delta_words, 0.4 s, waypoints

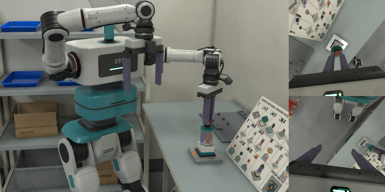R 2 348 1178, 0 100 0, 78 0 62, 128. L 278 560 1364, 0 100 0, -64 0 -77, 19. Base. Camera 1514, 0 31 95, 100 -1 0

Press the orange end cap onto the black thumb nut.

R right 0 L down 2 tipaway 0 close 10 B500500500
